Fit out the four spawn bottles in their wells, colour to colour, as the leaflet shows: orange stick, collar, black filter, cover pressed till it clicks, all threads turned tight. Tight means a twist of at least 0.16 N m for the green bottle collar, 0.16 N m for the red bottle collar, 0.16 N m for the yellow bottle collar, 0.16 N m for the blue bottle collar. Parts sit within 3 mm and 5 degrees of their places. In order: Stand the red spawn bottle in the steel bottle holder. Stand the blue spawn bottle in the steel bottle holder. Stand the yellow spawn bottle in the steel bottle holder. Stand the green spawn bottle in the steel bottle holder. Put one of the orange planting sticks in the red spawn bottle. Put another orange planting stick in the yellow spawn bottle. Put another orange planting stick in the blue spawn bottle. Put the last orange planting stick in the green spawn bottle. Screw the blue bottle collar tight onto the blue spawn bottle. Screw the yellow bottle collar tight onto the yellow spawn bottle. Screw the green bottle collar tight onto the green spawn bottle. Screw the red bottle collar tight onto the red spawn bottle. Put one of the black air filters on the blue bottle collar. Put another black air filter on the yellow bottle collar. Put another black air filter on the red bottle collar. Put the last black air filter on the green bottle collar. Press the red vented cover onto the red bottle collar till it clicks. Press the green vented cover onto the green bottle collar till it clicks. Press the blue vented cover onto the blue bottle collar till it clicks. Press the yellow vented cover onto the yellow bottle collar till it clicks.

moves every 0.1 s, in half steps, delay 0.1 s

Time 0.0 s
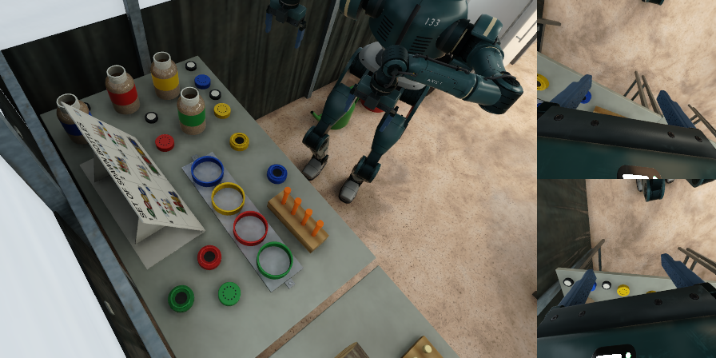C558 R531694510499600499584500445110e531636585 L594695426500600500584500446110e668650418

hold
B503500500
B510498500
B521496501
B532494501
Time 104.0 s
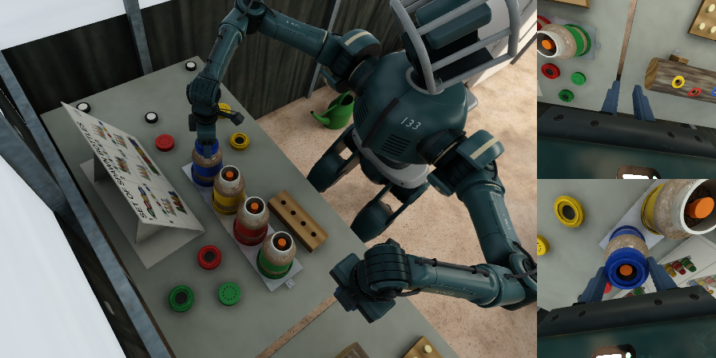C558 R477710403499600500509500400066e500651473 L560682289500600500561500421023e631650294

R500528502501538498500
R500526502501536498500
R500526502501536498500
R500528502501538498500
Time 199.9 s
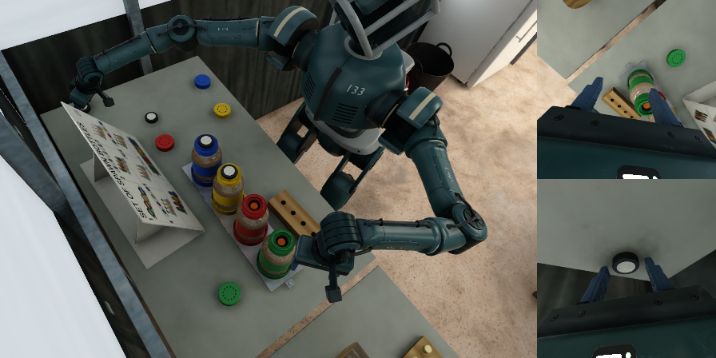C558 R363745461457590511475500403059e454676479 L547693307500600500402500520076e617658323

hold
hold
R500500500
hold
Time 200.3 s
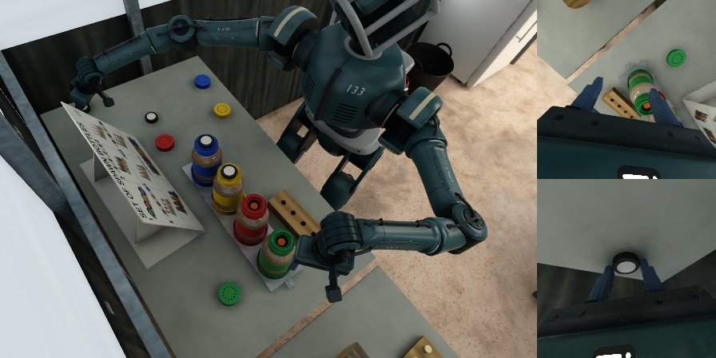C558 R363745461457590511475500403043e454676479 L547693307500600500402500520076e617658323

hold
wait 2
R502476500e496476507
R507452494
R529440485500498500500
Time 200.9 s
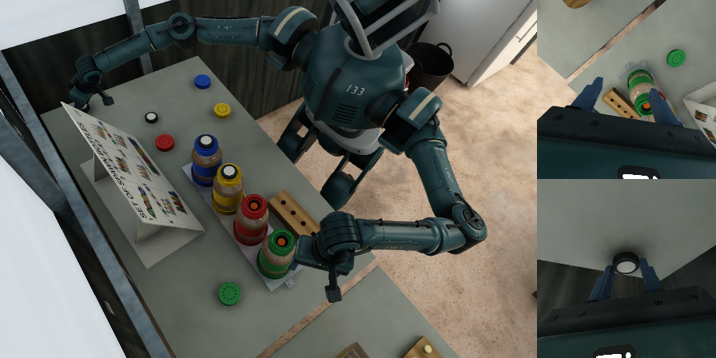C558 R363741460457590511475500403043e454672481 L547693307500600500402500519076e617658323

R553442473500496500500
R572444466500496500500
R582446458500494500500e513472563
R585448453500494500500
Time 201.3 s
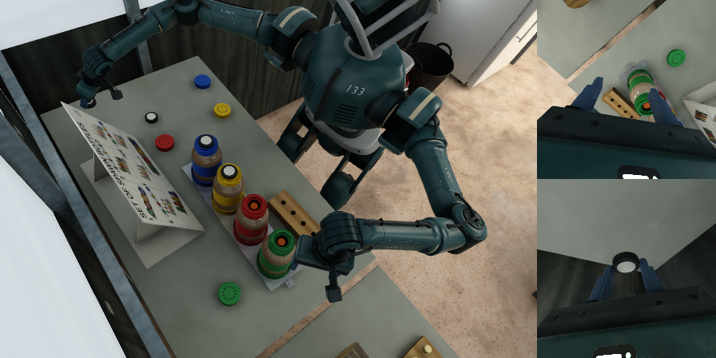C558 R376730454457590510478500403043e455663492 L547693307500600500402500520076e617658323

R587452453500494500500
R591456450502494500500
R590458448501494498500
R590460446500494498500
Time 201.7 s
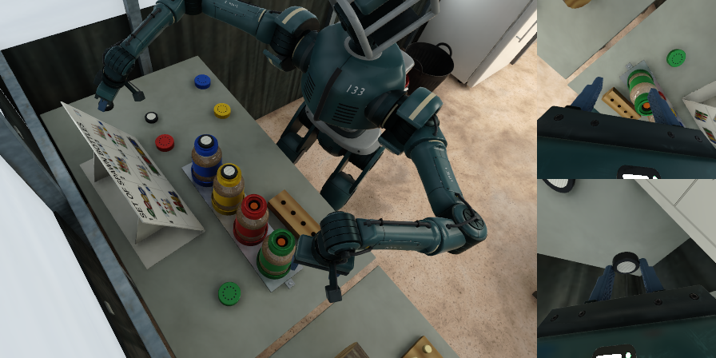C558 R397719442456590508483500401043e458659502 L547693307500600500402500520076e617658323

R590462446500494498500e501482496
R590464446500494500500e498478484
R591466443500494500500e497478478
R591466441500492498500e496474466
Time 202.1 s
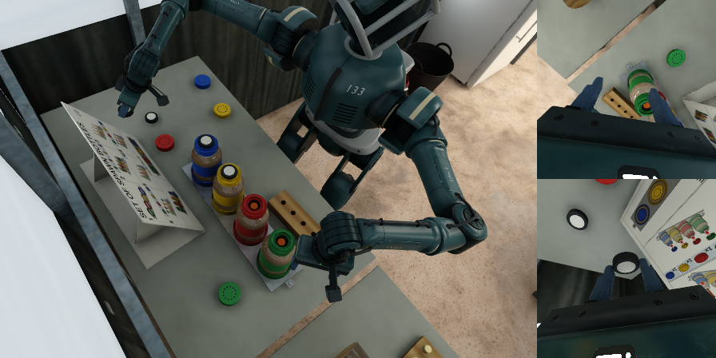C558 R417711430456590505488500401043e458655499 L547693307500600500402500520076e617658323

R589466440500492498500
R589468440500494500500
R588470438500494500500
R588472438501492498500e499468436
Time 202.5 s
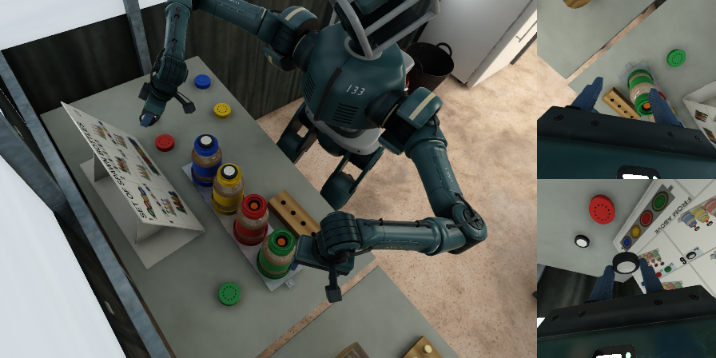C558 R434704418456590503492500400043e457650492 L547693307500600500402500520076e617658323

R586474438501492498500e504466431
R585474435500494500500e509462426
R587478434500494500500e516460420
R587480432500494498500e520464419
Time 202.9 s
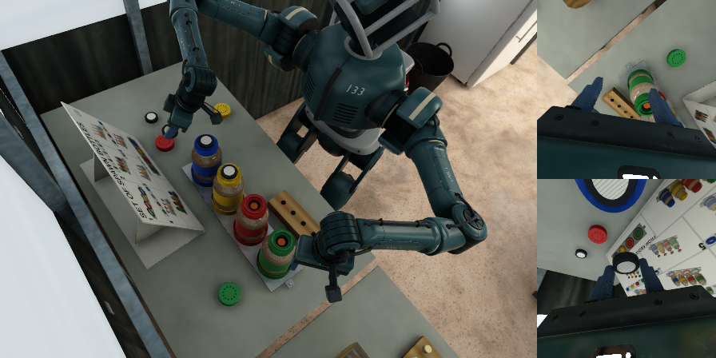C558 R453699404456590502497500400043e458643477 L547693307500600500402500520076e617658323

R587482432500492498500e524474418
R584484431500492500500e529480413
R586486430500492500500e535482414
R584490429498494499500e539486415
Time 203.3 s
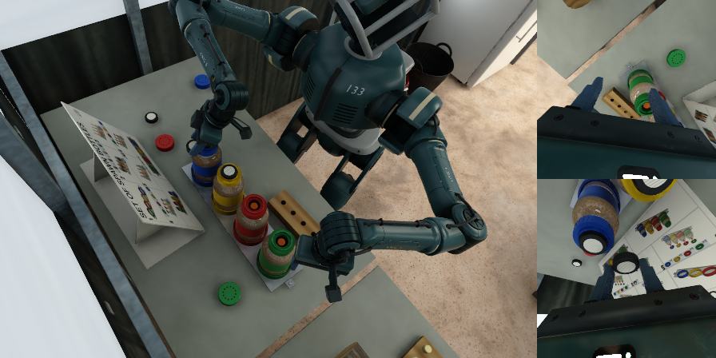C558 R472694388456590499503501400043e463637458 L547693307500600500402500520076e617658323

R583492427498494499500e546490415
R583494427500492500500e552494416
R583496427500492500500e557500419
R581500425500492500500e562504422
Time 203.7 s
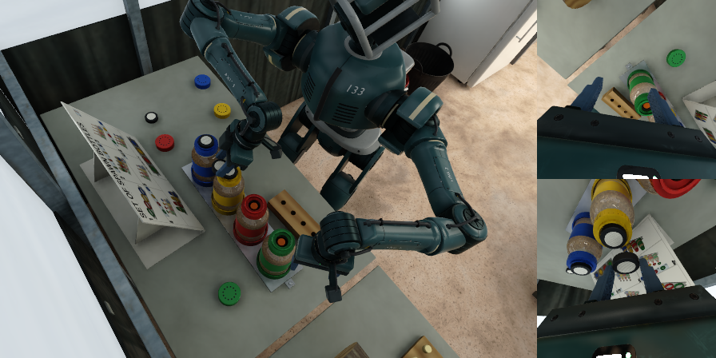C558 R490693372456590497508501400043e474634439 L547693307500600500402500520076e617658323

R579502424498492500500e567506427
R568504432498494500500
R555506448500496498500
R532504470500496498500
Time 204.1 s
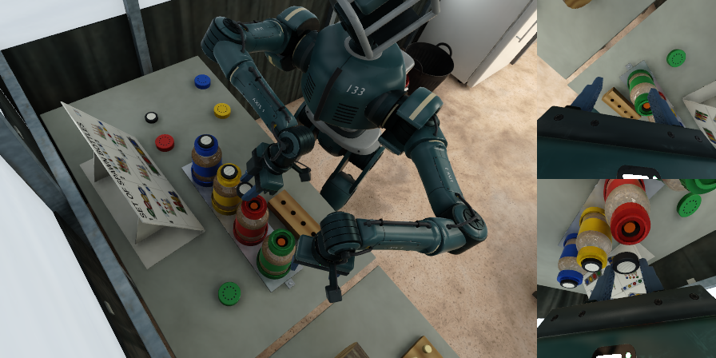C558 R506693357456590495512501401043e488636423 L547693307500600500402500520076e617658323

R512502489
hold
hold
hold
hold
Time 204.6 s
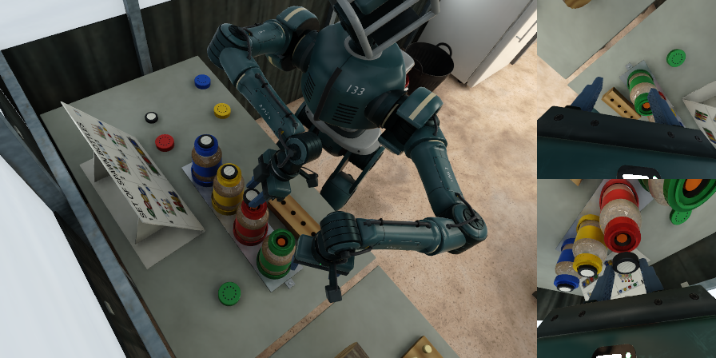C558 R509694354457590494514500401043e492637419 L547693307500600500402500520076e617658323

R508510500
R516520500
R515532501
R508538500
R502536500
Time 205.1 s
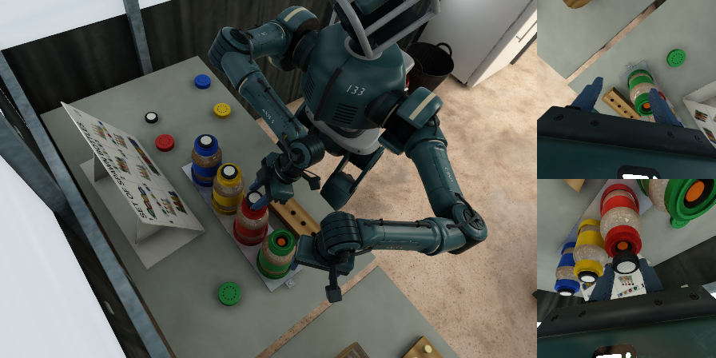C558 R512699354457590494514500401043e492640417 L547693307500600500402500519076e617658323

R500528500
R500516500
R500506500
R500504500500500500500
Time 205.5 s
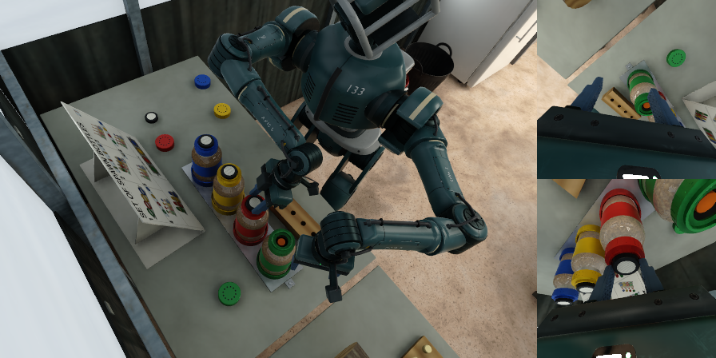C558 R512703354457590494514500401043e492642417 L547693307500600500402500520076e617658323

hold
R500500500
hold
hold
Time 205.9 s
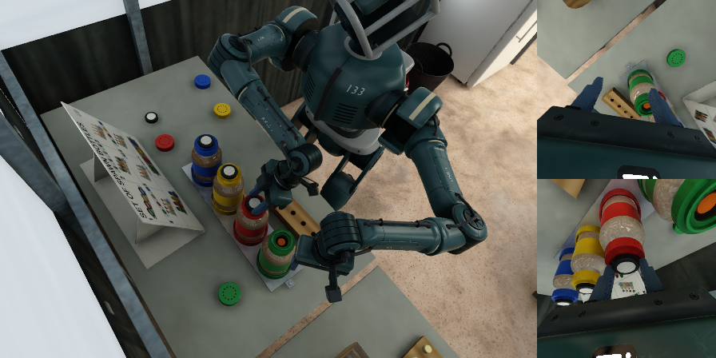C558 R512704354457590494514500401043e492642417 L547693307500600500402500520076e617658323

hold
hold
R500500500500500500511
hold
hold
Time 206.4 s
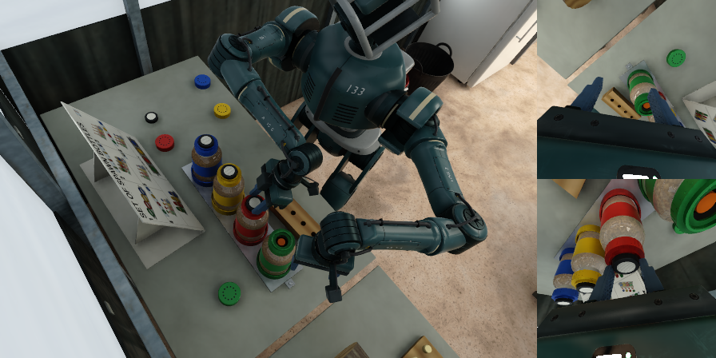C558 R512703354457590494514500401051e492642417 L547693307500600500402500519076e617658323

hold
R500492500
R500476500
R500470500501500494500
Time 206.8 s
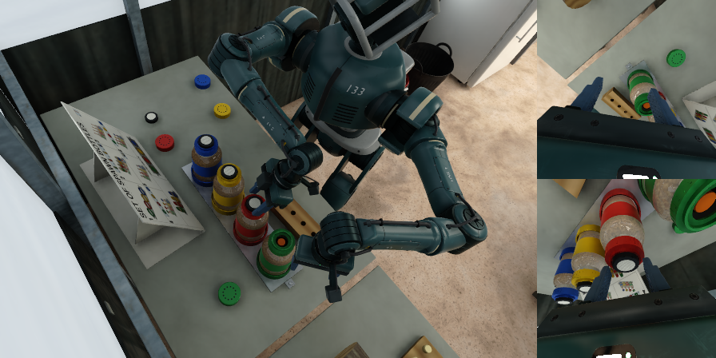C558 R512701354457590494514500401054e492641417 L547693307500600500402500520076e617658323

R504478499503500479500
R508488500506500464500
R511496502507502453500
R511498502507502453500
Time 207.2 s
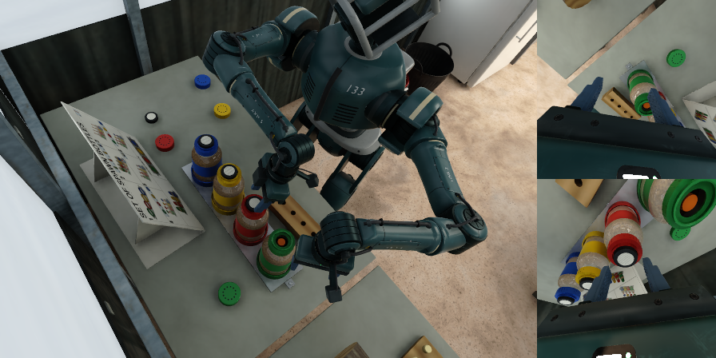C558 R513698354480598497514500401054e486644420 L547693307500600500402500520076e617658323

R511500502505500462500
R509500502504500474500
hold
R500500500500500498500
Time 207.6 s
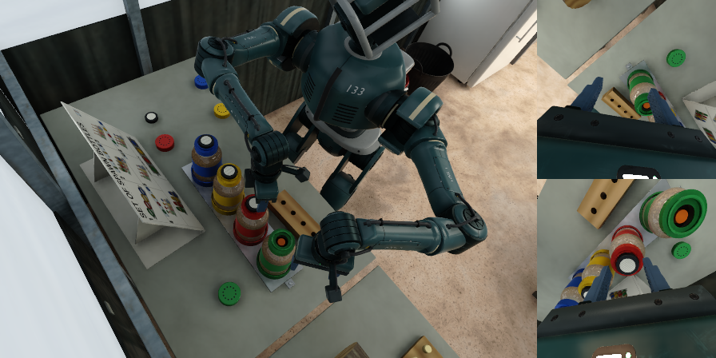C558 R515698355500600500513500401054e482648421 L547693307500600500402500520076e617658323

hold
hold
B499502500
B498506500
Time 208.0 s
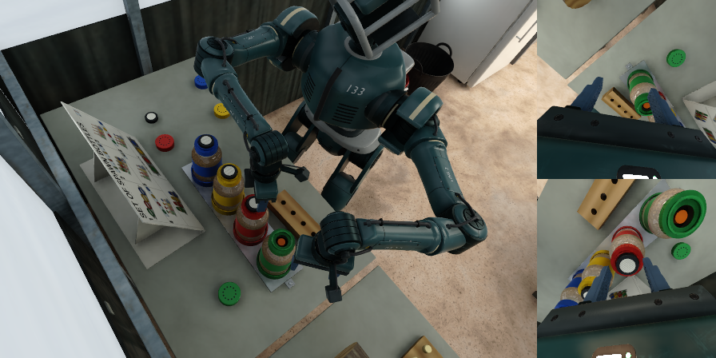C558 R515698354500600500513500401054e482648421 L547693307500600500402500519076e617658323

B495513500
B492520500
B490525500
B488529500
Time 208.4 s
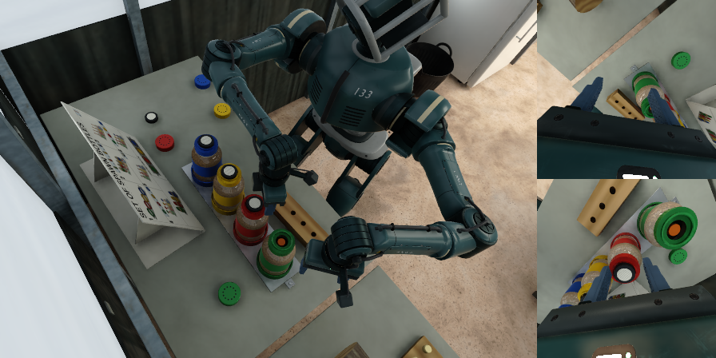C558 R521698352500600500513500401054e487648420 L554693305500600500402500520076e622658321

B487532500
B487534500
B487534500
B487532500
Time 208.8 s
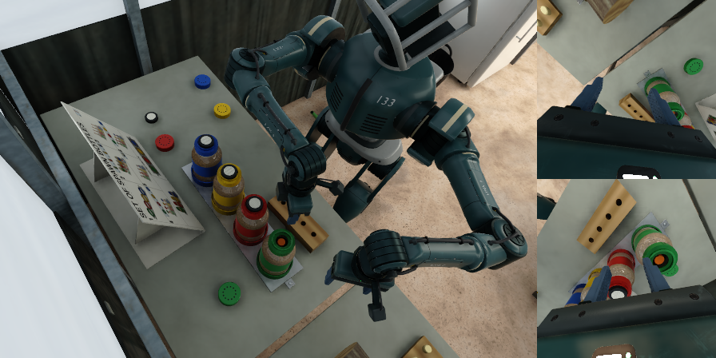C558 R536698346500600500513500401054e501648414 L568693299500600500402500519076e636658316

B488529500
B490525500
B493519500
B495513500
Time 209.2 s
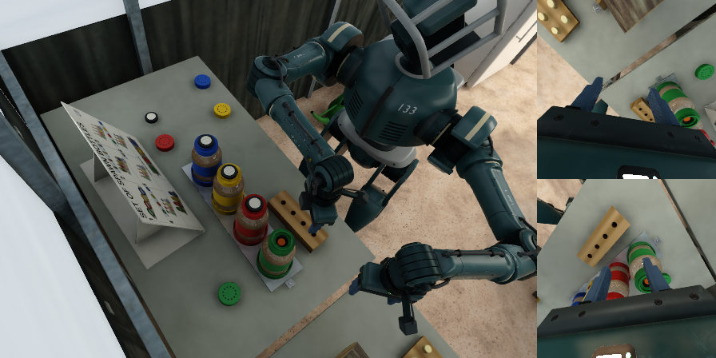C558 R548698342500600500513500401054e514648409 L580693295500600500402500519076e649658311

B498506500
hold
hold
hold
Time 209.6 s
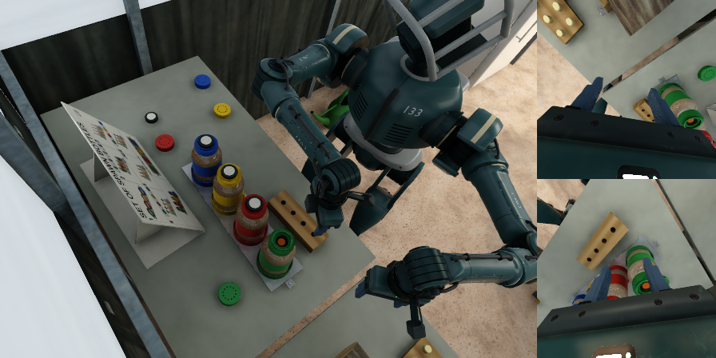C558 R550698341500600500513500401054e517648408 L583693294500600500402500519076e653658309

hold
R480492519
R456486539500500500506
R435482556
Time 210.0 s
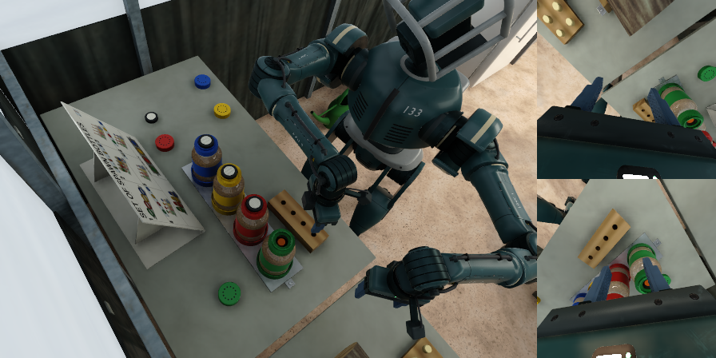C558 R547697344500600500513500401054e516648409 L583693293500600500402500519076e652658310

R423484566
R418486571e443494581
R417488573502500500500e450496584
R417490573e456502582
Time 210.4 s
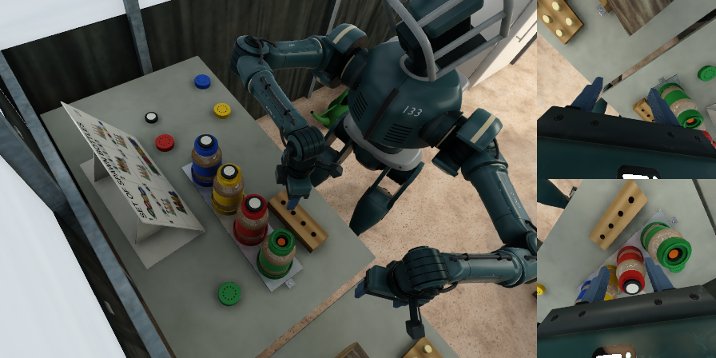C558 R528693360500600499513499401060e501647429 L583693294500600500402500520076e652658310

R417494573e461506585
R417496573
R417498573
R416498571
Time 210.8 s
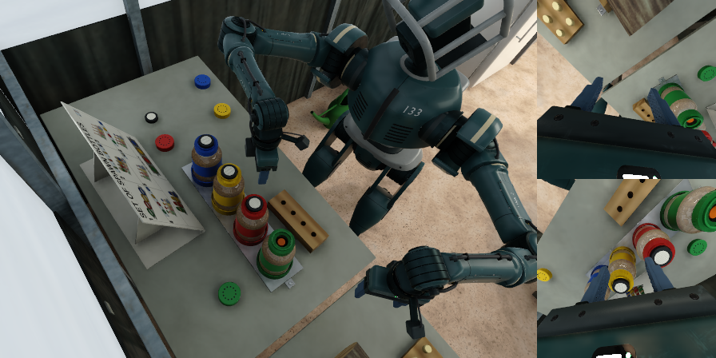C558 R510692377500600500514500401060e493649449 L583693294500600500402500520076e652658310

R416500571
R417504573e490512580
R417506573e496510577
R418506571
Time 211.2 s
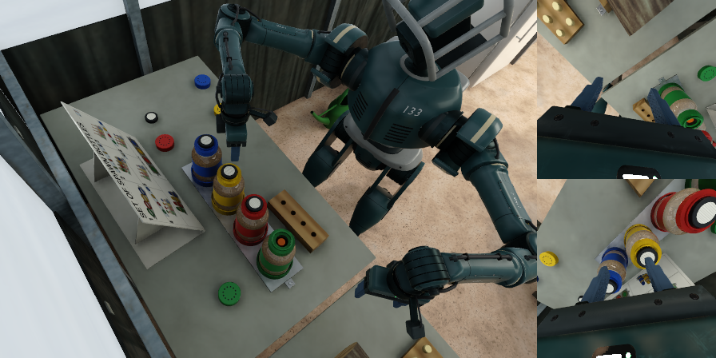C558 R492693393500600500514500401060e491652466 L583693294500600500402500520076e652658309

R418510571
R417514573
R419518573
R418524571
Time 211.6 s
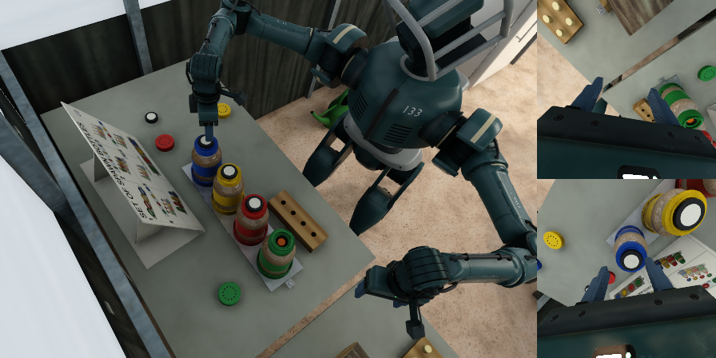C558 R474696409500600500514500401060e492657480 L583693294500600500402500520076e652658310

R420528570
R422534568e509510537
R423540566
R423544566
